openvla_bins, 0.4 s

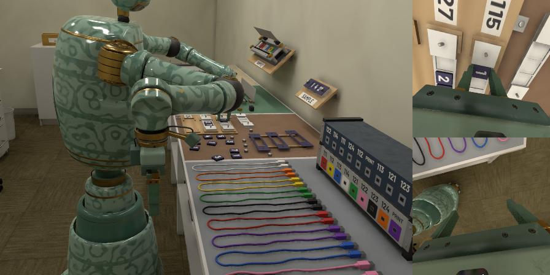R -114 124 810, -3 94 34, 15 34 -93, 110. L 83 -91 1791, -4 94 35, 99 -1 14, 35. Base. Camera 557, 3 -94 -34

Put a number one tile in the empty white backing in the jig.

128 128 128 128 128 128 255 127 128 128 128 128 128 116 128 128 128
